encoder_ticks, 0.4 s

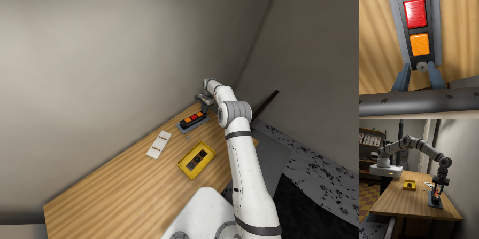R joints -46 65 47 0 68 61, 569 528 984, 0 -1 -100, 26 97 -1, 32. Torso joints 606. Base. Head 45 50. Camera -21 205 1633, 46 45 -77, 71 -71 0
1523,2785,2587,2042,2824,2746,32,606,0,0,2048,2558,2616

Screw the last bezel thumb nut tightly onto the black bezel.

1483,2665,2828,2045,2706,2306,36,606,0,0,2048,2558,2616
